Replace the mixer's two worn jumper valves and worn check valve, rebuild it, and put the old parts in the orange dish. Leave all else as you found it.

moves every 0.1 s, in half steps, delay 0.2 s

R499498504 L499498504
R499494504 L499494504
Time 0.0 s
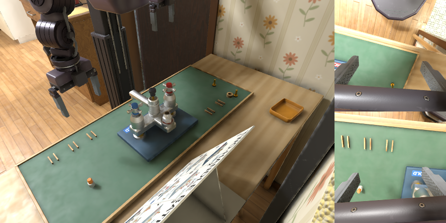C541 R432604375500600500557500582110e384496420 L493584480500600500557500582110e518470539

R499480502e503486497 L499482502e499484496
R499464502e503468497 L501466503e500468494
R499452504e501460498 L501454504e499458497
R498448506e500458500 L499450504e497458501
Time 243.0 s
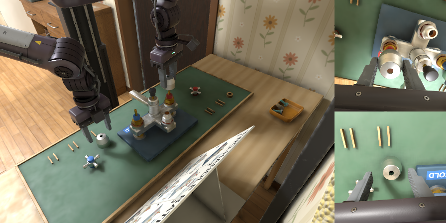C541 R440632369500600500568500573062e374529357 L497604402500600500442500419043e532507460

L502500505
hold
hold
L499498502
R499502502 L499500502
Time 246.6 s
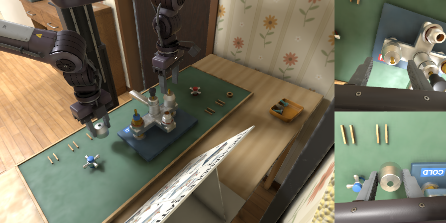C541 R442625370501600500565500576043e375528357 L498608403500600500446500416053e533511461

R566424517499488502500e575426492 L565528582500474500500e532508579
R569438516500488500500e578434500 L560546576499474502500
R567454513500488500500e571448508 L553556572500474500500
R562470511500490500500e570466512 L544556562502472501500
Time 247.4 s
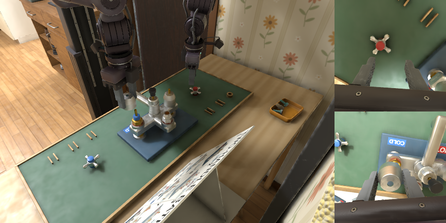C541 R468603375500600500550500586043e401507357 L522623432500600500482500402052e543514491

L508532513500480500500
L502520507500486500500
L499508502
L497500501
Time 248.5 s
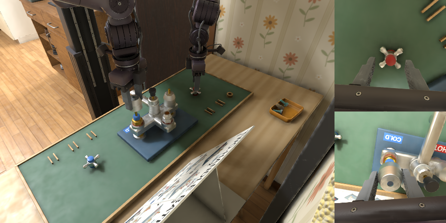C541 R471605375500600500548500588043e405508358 L525632436500600500499500400052e542519494

R496498501500498500500
hold
R497500501 L497502501
R497516501 L497518501
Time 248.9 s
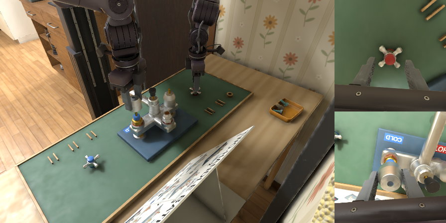C541 R471605375500600500547500588043e405508358 L525632436500600500499500400052e542519494

R496534501 L499534502
R496542501 L499536502498498499500
R497542501 L499530502499498497460
R497540501 L498520499501500498460
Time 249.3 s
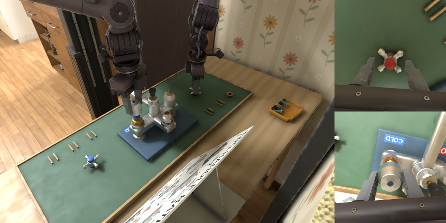C541 R471610375500600500547500588043e405510358 L525637436499600500499500400052e542521493

R497538501 L498508499500500500460
R497530501 L497500501
R497520501
R498510499 L497498501500500500462
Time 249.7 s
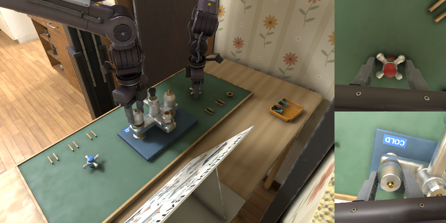C541 R471619375500600500547500588043e407516359 L525641436500600500500500400052e541524491

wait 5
R497500501500500500520
hold
hold
hold
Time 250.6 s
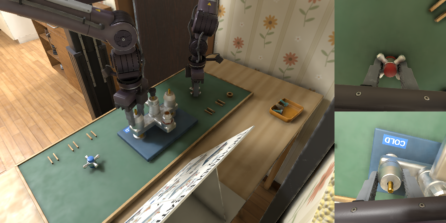C541 R471622375500600500547500588043e407518360 L525641436500600500500500400030e541524491

hold
hold
R496486501e506486500 L498486499
R496462501 L496464499
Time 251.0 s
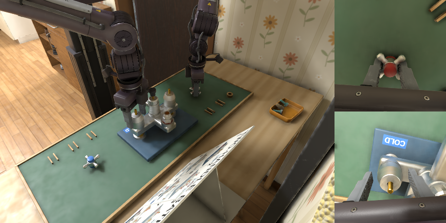C541 R471622375500600500547500588063e407518360 L525641436500600500500500400030e541524491

R496440499500498500490 L491442495e506470502
R489428496500494500500 L485426488
R469442479500488500500 L475418474
R441472456500482500500 L465420460
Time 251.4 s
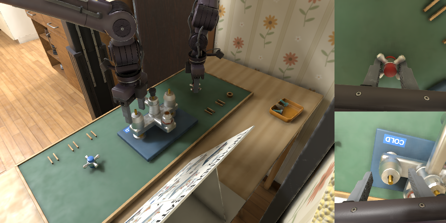C541 R471614375500600500546500589063e406513359 L524634435500600500500500400030e542520493

R425504442500478500500 L457426447
R423530437500476500500 L449432440
R427548443500474500500e448508492 L448442437
R431554448500474500500e457510496 L448452437
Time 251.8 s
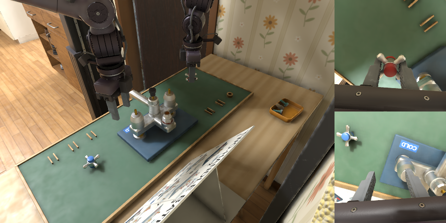C541 R460608367500600500534500594053e394508355 L518617427500600500500500400030e542514488

R440554454500474500500e465514498 L449462440e479486427
R448552461500474500500e475516500 L453472446e476484430
R456548470498474499500e483516500 L460482452e476478434
R464544475498476499500e496514501 L466490458e477482443
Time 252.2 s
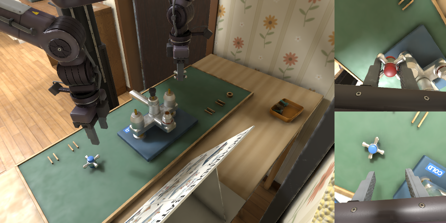C541 R445619354500600500515500599053e382510354 L506606413500600500500500400030e539511473

R476536483500478500500e499518502 L473498467e480496459
R486530491500482500500e499526502 L482508479e482506468
R493520495498488499500e499524502 L489512490
hold
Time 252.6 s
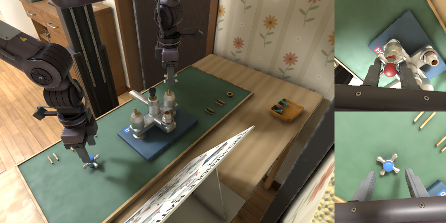C541 R437629349500600500498500600053e379513354 L499604404500600500500500400030e534507462

hold
R499498504500500500500
R499498504
hold
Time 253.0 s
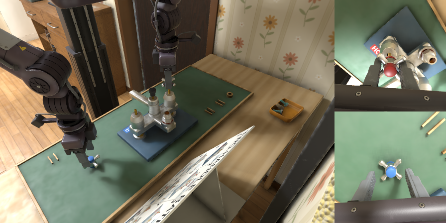C541 R436632347500600500490500600053e378516354 L497606401500600500500500400030e532508460

R501498503
R503498503 L502500505
hold
hold
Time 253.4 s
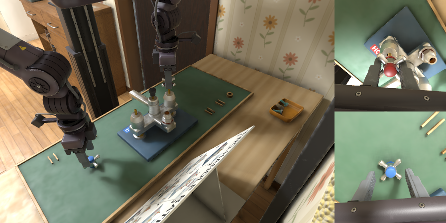C541 R436632347500600500490500600053e378516354 L497606401500600500500500400030e532508460

hold
R499516504 L499512502
R499536504 L501526503
R499538502 L501528503
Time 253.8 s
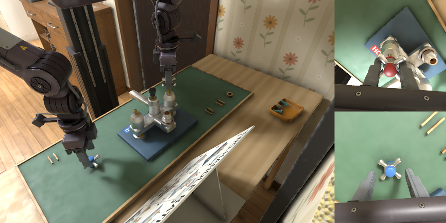C541 R436632348500600500490500600053e378516354 L498606402500600500500500400030e533508460

R501530503500500500460 L501520503
R499518504500500500460 L499508504
R499508502498500499460
hold
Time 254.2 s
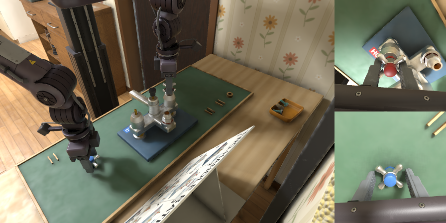C541 R436640348500600500490500600053e381520355 L498612401500600500500500400030e532511459

R499500502500500500460
hold
hold
hold
hold
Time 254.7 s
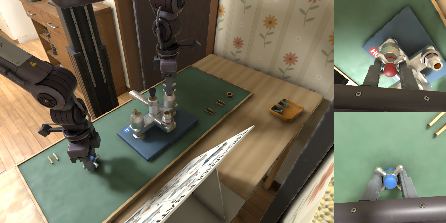C541 R436642348500600500490500600030e381521355 L498612402500600500500500400030e532511459

hold
hold
L499508504
L499514502
L499520502
L501524504
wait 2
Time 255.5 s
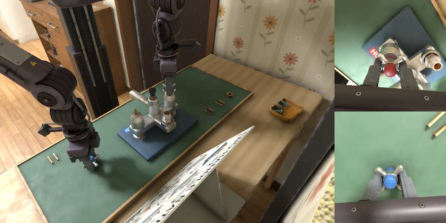C541 R436642348500600500490500600030e382521355 L498612402500600500500500400030e532512459

L501514504
L501504504
L499498504
L499492504
hold
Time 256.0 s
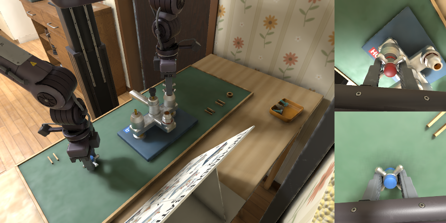C541 R436642348500600500490500600030e382521355 L498612402500600500500500400030e532512459

hold
L499492504500502500522
hold
hold
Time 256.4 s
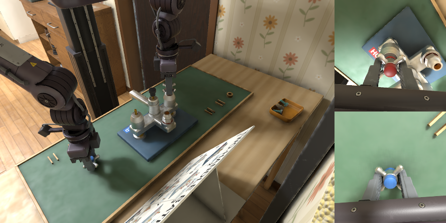C541 R436642348500600500490500600030e381521355 L498612402500600500500500400030e532512459

hold
hold
L501500503
R501486503 L501490503
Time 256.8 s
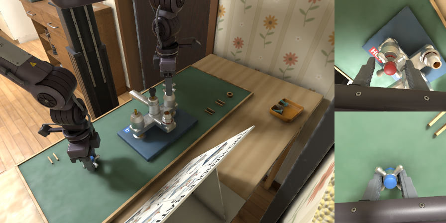C541 R436642348500600500490500600030e381521355 L497611402500600500499500400052e532511460

R501464504 L501468504
R506440508500502500500 L504452512500500500528
R514424514e498464495 L509448529e512464521
R527418524500502500500e510462497 L518454551e518450540
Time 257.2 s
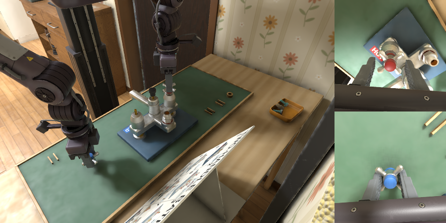C541 R437637348500600500491500600030e380519355 L498606402500600500499500400052e533510460

R541420535499504502500e520468497 L530468572e526462560
R552426544499504502500e534474499 L534482584e529482576
R559432548e544480501 L534488584
R562442552500502500500e552480503 L531492574
